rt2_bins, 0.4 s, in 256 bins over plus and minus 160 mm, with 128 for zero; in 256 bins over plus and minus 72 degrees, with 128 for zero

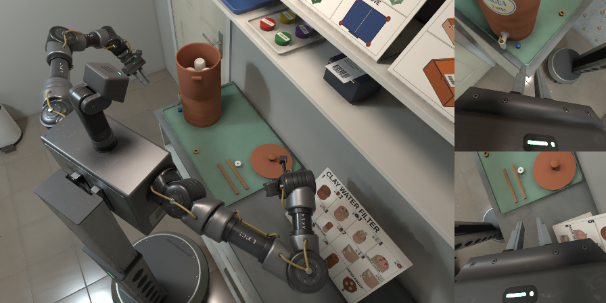R 367 -411 258, 30 40 -87, 81 -59 0, 26. L 575 411 181, 3 -64 -77, -100 -4 0, 18. Base. Camera -234 -601 1317, 49 32 -81, 56 -83 1

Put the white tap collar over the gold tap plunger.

0 127 127 128 128 128 128 194 129 126 128 128 128 128 213 128 128 115
